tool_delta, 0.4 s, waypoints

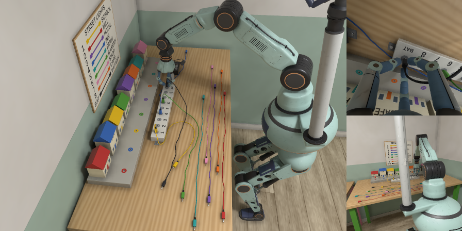R -55 966 1268, -1 100 0, -31 0 -95, 17, tips 0 -16 147, 15 8 147, -14 8 147. Base. Camera 1790, -1 69 72, 100 2 0

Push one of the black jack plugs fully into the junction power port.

R499500485499501499486t500508498i491495497m509495497 B500500500
